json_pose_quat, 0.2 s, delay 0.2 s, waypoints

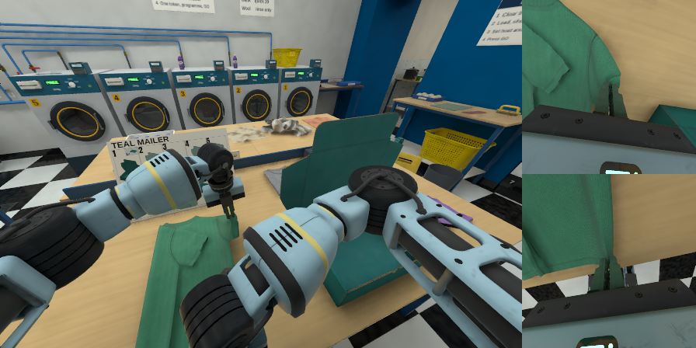R 274 23 50, 0 -4 -100, 20 -98 3, 5. L 594 32 92, 1 -8 -100, 20 -98 8, 4. Base. Head -8 35. Camera 196 -13 522, 81 -11 -57, -14 -99 0
{"right": {"position": [0.274, 0.023, 0.050], "rotation": [0.018, 0.995, 0.099, -0.003], "gripper": 0.005}, "left": {"position": [0.594, 0.032, 0.092], "rotation": [0.039, 0.994, 0.103, 0.002], "gripper": 0.004}, "base": [0.000, 0.000, 0.000], "head": [-0.141, 0.610]}

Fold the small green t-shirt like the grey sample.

{"right": {"position": [0.272, 0.033, 0.062], "rotation": [0.016, 0.995, 0.099, -0.003], "gripper": 0.007}, "left": {"position": [0.590, 0.073, 0.122], "rotation": [0.041, 0.994, 0.103, 0.002], "gripper": 0.006}, "head": [-0.140, 0.613]}
